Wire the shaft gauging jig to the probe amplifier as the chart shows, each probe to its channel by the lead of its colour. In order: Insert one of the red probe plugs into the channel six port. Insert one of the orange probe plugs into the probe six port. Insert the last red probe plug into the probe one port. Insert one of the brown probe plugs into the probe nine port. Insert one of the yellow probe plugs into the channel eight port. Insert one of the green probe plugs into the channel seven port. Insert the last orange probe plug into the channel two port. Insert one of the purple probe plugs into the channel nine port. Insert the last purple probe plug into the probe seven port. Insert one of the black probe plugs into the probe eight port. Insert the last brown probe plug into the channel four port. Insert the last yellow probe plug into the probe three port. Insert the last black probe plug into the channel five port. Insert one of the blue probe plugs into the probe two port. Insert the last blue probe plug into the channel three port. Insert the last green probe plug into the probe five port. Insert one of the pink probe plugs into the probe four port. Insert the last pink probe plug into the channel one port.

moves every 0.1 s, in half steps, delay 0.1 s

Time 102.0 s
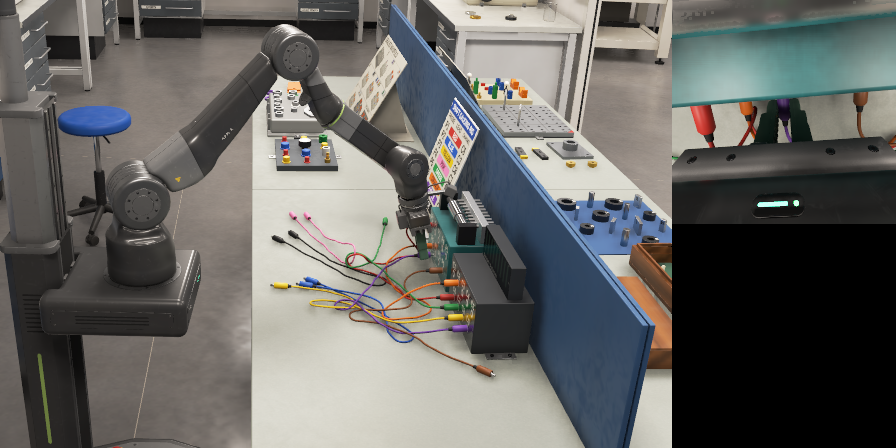C525 R564730702523597502509500400013e484610692

R512498500
R516500499
R516500499
R519500500
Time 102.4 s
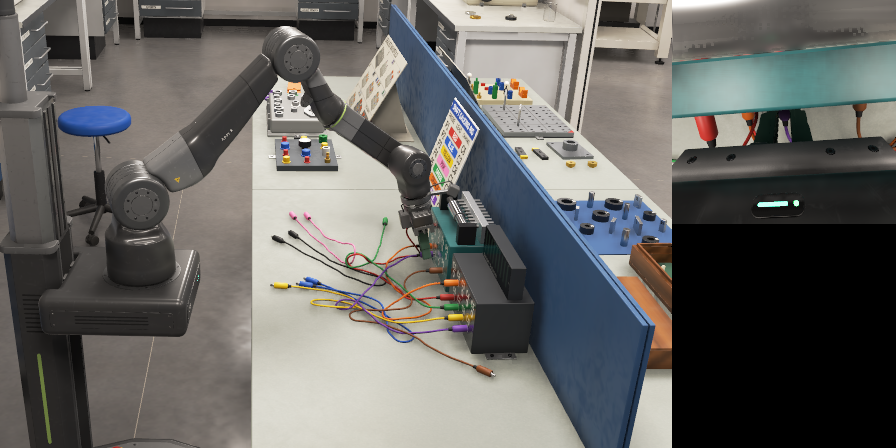C525 R566730702523597502509500400013e485611692

R522500501
hold
R513500499
R499500498501500497500
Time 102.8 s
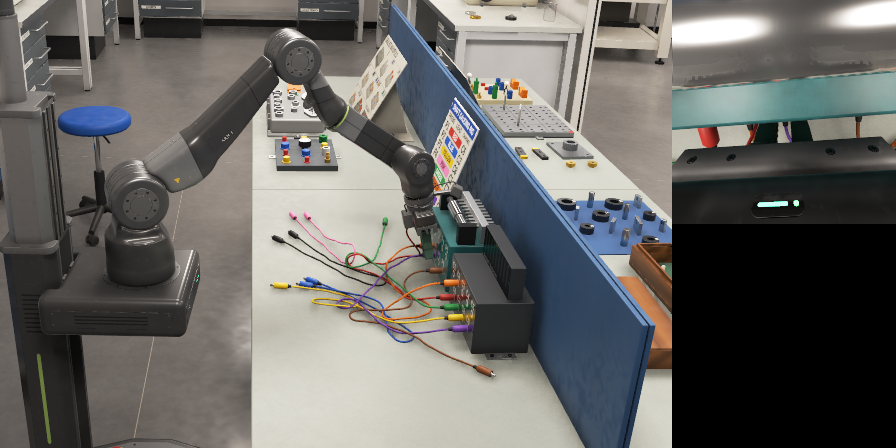C525 R567730702522598502509500400013e486612692

hold
hold
hold
hold
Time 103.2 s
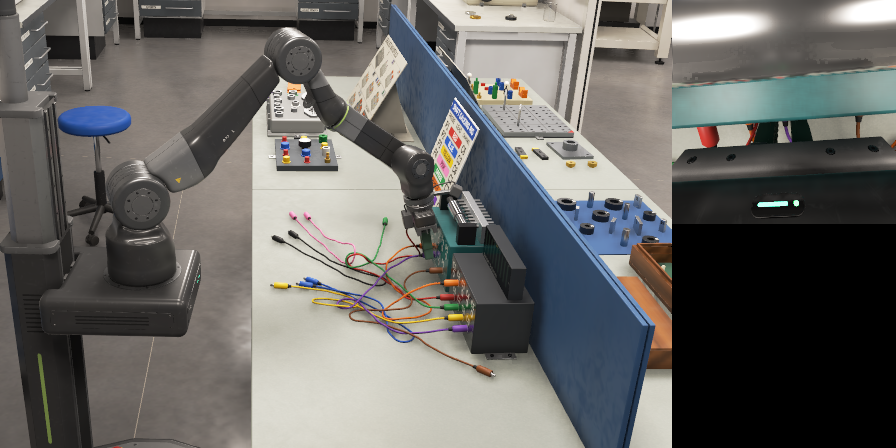C525 R567730702522597502509500400013e486611692

hold
R499500498501500497500
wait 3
R501500497499500498500
R503500498
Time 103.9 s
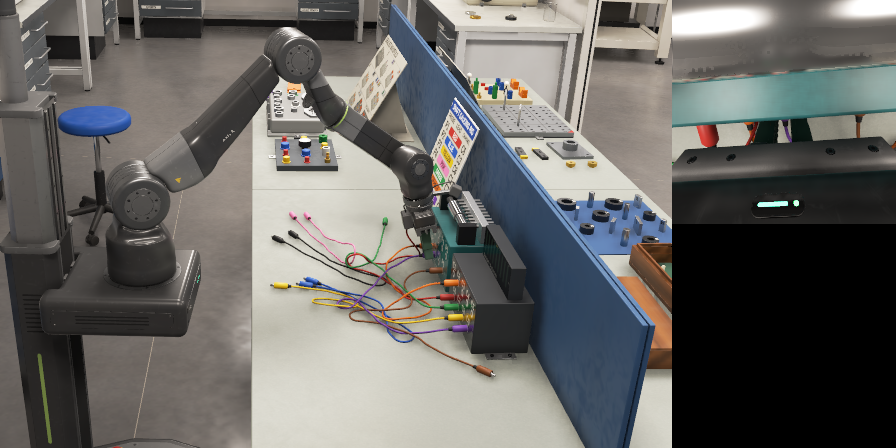C525 R567730702523597502509500400013e486611692

R506500499
R511500498
R511500498499502503500
R509498499500502507500
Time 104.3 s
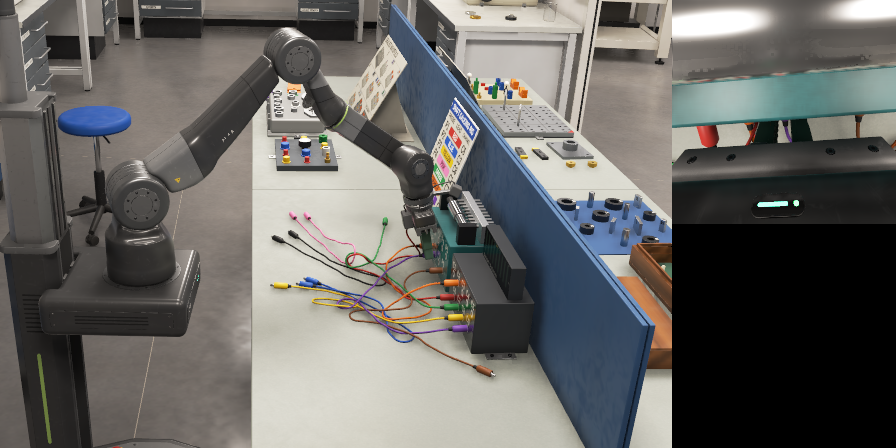C525 R567730702523597502509500400013e486611692

R509498499500500507500
R509498499500500507500
R509498499499500498500
R509500499501500490500
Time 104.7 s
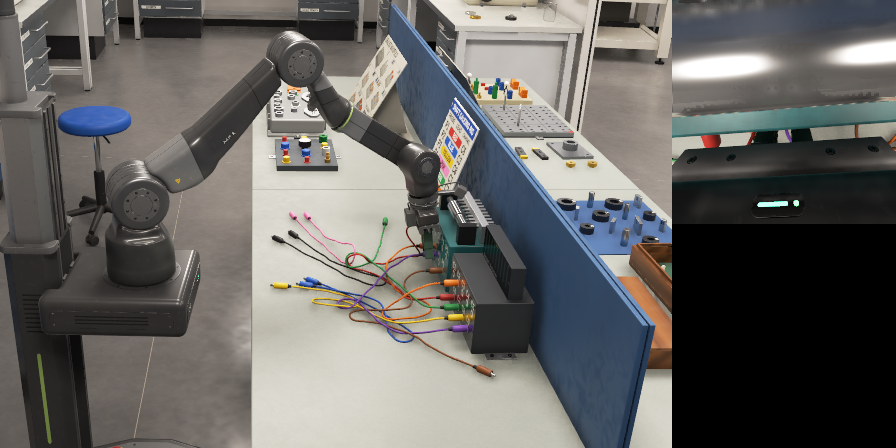C525 R567730702516599501509500400013e487613692

R509502499502500485500
R512502500502500485500
R512502500501500486500
R512502500501500486500
